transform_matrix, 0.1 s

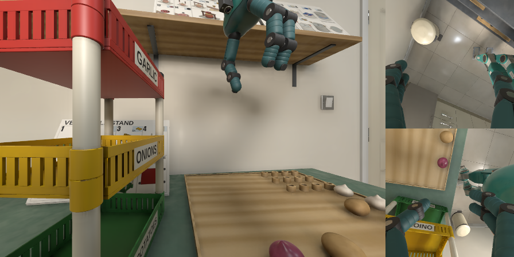R 311 -263 1177, -15 4 -99, -95 25 16, 61, tips 0 -40 145, 12 38 147, -12 39 146. L 234 522 1116, 0 0 -100, 0 -100 0, 126, tips 0 75 145, 12 -74 147, -12 -74 147. Base. Head -36 0. Camera 180 -53 1089, 81 -59 0, -59 -81 0
right matrix: -0.254 -0.955 -0.154 0.311 -0.967 0.252 0.036 -0.263 0.004 0.159 -0.987 1.177; gripper: 0.061; thumb: 0.000 -0.040 0.145; index: 0.012 0.038 0.147; middle: -0.012 0.039 0.146
left matrix: 1.000 -0.001 0.001 0.234 -0.001 -1.000 -0.001 0.522 0.001 0.001 -1.000 1.116; gripper: 0.126; thumb: 0.000 0.075 0.145; index: 0.012 -0.074 0.147; middle: -0.012 -0.074 0.147
base: 0.000 0.000 0.000
head: -0.630 0.000

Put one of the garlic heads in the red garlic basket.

right matrix: -0.237 -0.951 -0.198 0.298 -0.971 0.235 0.033 -0.323 0.016 0.200 -0.980 1.150
left matrix: 1.000 -0.001 0.000 0.234 -0.001 -1.000 0.000 0.522 0.000 0.000 -1.000 1.116
